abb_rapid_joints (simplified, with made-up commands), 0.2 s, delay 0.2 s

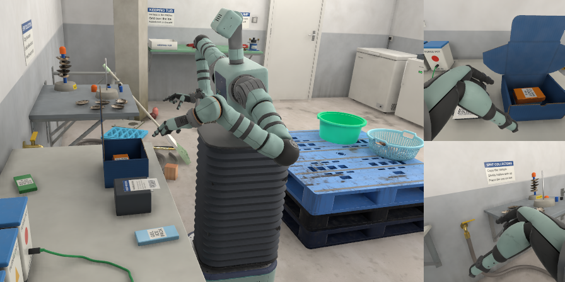R joints -39 115 -40 137 73 100 6, 265 -404 104, 73 51 -45, 66 -70 26, 61, tips 13 -11 103, 13 89 104, 5 37 63. L joints -12 59 40 131 104 -77 77, 387 366 219, 24 -67 -70, -94 -34 0, 54, tips 12 6 105, 13 -85 105, 5 -37 62. Torso joints 232. Base. Camera 545 1594 668, -24 -90 -36, -97 23 6
T_ROB_R: MoveAbsJ [-39.3,115.1,-40.0,136.5,72.9,99.9,5.7], v10, fine, tool0;
T_ROB_R: g_MoveTo 60.8;
T_ROB_R: Set_thumb [12.7,-10.6,103.2];
T_ROB_R: Set_index [13.1,88.8,103.9];
T_ROB_R: Set_middle [4.7,36.9,62.6];
T_ROB_L: MoveAbsJ [-12.1,59.4,40.2,131.3,104.0,-77.2,77.0], v10, fine, tool0;
T_ROB_L: g_MoveTo 54.1;
T_ROB_L: Set_thumb [12.4,5.9,104.6];
T_ROB_L: Set_index [12.8,-84.7,105.3];
T_ROB_L: Set_middle [5.3,-36.7,62.2];
Set_torso [232.4];
Set_base [0.0,0.0,0.0];

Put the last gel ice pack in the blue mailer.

T_ROB_R: MoveAbsJ [-39.4,115.1,-40.0,136.4,72.8,99.8,5.9], v20, fine, tool0;
T_ROB_R: g_MoveTo 60.9;
T_ROB_R: Set_thumb [12.6,-10.3,103.3];
T_ROB_R: Set_index [13.8,89.0,104.3];
T_ROB_R: Set_middle [4.7,36.9,62.5];
T_ROB_L: MoveAbsJ [-12.0,59.6,40.1,131.4,103.8,-77.2,77.3], v20, fine, tool0;
T_ROB_L: g_MoveTo 54.3;
T_ROB_L: Set_thumb [12.3,6.0,104.6];
T_ROB_L: Set_index [12.9,-84.7,105.3];
T_ROB_L: Set_middle [5.3,-37.0,61.4];
Set_base [-3.5,11.3,2.7];
